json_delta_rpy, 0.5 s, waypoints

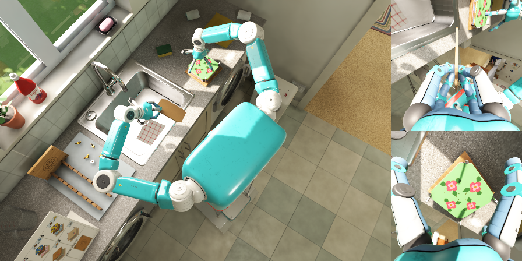R 536 -354 125, 2 2 -100, 10 -99 -1, 126, tips 0 -93 109, 92 0 110, 0 92 111, -93 0 110. L 432 51 258, -9 -69 -72, 70 -55 45, 4, tips 0 8 123, 9 0 123, 0 -10 122, -8 0 122. Base. Camera -110 314 1438, 26 -24 -93, -73 -68 -3

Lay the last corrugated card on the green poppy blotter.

{"right": {"position": {"x": -37.4, "y": 94.5, "z": 36.5}, "rotation": {"roll": 13.8, "pitch": -2.7, "yaw": 5.8}, "thumb": {"thumb_x": 0.0, "thumb_y": 0.3, "thumb_z": 0.4}, "index": {"index_x": 0.2, "index_y": 0.0, "index_z": 0.0}, "middle": {"middle_x": 0.0, "middle_y": 0.3, "middle_z": -0.1}, "ring": {"ring_x": 0.2, "ring_y": 0.0, "ring_z": 0.1}}, "left": {"position": {"x": 1.6, "y": 1.3, "z": -0.9}, "rotation": {"roll": 0.1, "pitch": 0.1, "yaw": 0.1}, "grip": 0.00, "thumb": {"thumb_x": 1.0, "thumb_y": -17.0, "thumb_z": -10.9}, "index": {"index_x": -26.0, "index_y": 3.0, "index_z": -18.0}, "middle": {"middle_x": 3.0, "middle_y": 21.0, "middle_z": -13.1}, "ring": {"ring_x": 20.0, "ring_y": 3.0, "ring_z": -13.9}}, "base": {"forward": -4.3, "left": -1.1, "turn_left": 1.0}}
